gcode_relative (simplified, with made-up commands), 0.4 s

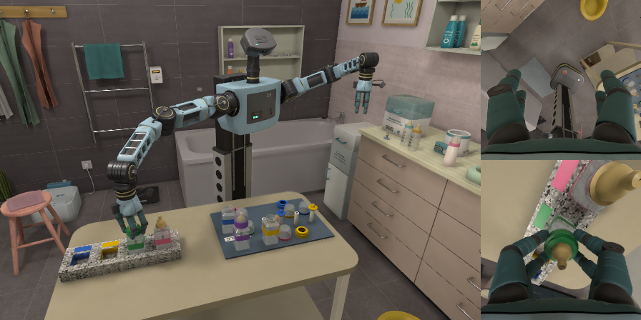R 268 -752 119, 0 0 -100, 99 12 0, 34, tips 19 -24 131, 19 26 131, -19 24 130, -19 -24 131. L 428 363 369, 0 0 -100, 52 -86 0, 112, tips 19 66 131, 19 -66 131, -19 -66 131, -19 66 131. Base. Camera 1119 -1019 757, -68 60 -42, 66 75 0

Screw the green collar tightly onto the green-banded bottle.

T1 G91 G1 X0.2 Y0.8 Z-1.1 A0.2 B0.2 C-25.0 S18.7
T1 M100 (thumb) 0.4 2.1 -0.8
T1 M100 (index) 0.0 -3.3 -1.9
T1 M100 (middle) 0.0 -3.9 -0.9
T1 M100 (ring) 0.0 2.8 -1.4
